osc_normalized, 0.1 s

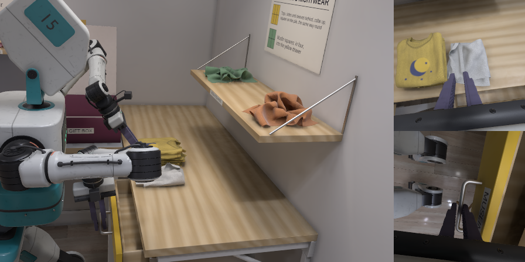R 254 -54 711, 13 -1 -99, 99 0 13, 15. L 395 127 913, 57 0 -82, 0 -100 0, 20. Base. Camera 218 -1171 1504, 27 89 -36, 96 -26 9

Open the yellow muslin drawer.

[-0.015, 0.000, 0.001, 0.000, 0.011, 0.000, 0.78, 0.000, 0.000, 0.000, 0.000, 0.000, 0.000, 0.69, 0.000, 0.000, 0.000]
